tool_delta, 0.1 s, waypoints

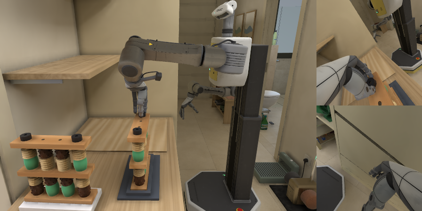R 249 608 1602, 38 93 0, -93 38 0, 104, tips 9 -10 133, 25 112 135, 7 113 135, -11 113 131. L -67 284 785, -1 100 1, -3 1 -100, 21, tips 16 -32 134, 25 -70 136, 6 -68 135, -11 -63 131. Base. Camera 1400, 0 31 95, 100 1 0

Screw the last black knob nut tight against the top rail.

R500500500499500500500i500500500m500500500r500500500 L500501500499501498485t500491498i500505499m500502499r500500500 B500499500
